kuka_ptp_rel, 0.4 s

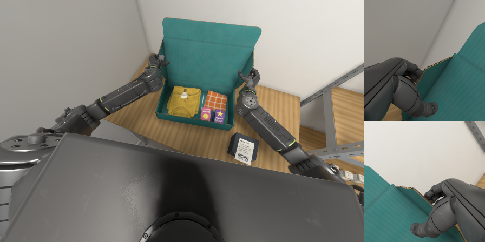R joints 23 40 -47 106 140 56 -8, 606 -201 1064, 88 46 -9, 46 -89 -1, 41, tips 12 13 104, 17 67 106, 4 66 106, -11 66 102, -23 68 91. L joints 31 41 -49 111 -15 -68 146, 607 191 1066, 80 -42 -42, -46 -89 0, 41, tips 12 -13 104, 18 -67 105, 4 -66 105, -10 -66 103, -23 -68 92. Torso joints 844. Base. Camera 112 11 1490, 40 7 -91, 18 -98 0

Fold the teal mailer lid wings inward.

R: PTP_REL {A1 0.26, A2 -2.31, A3 -0.86, A4 0.25, A5 -0.81, A6 1.76, A7 -1.37}
R: GRIP(39.5)
R: SET_index({index_x 0.2, index_y -0.6, index_z -1.0})
R: SET_middle({middle_x -1.0, middle_y 0.3, middle_z 0.3})
L: PTP_REL {A1 0.23, A2 -2.38, A3 -0.66, A4 0.03, A5 -1.30, A6 -1.87, A7 -0.59}
L: GRIP(40.6)
L: SET_index({index_x -0.3, index_y 1.0, index_z 0.0})
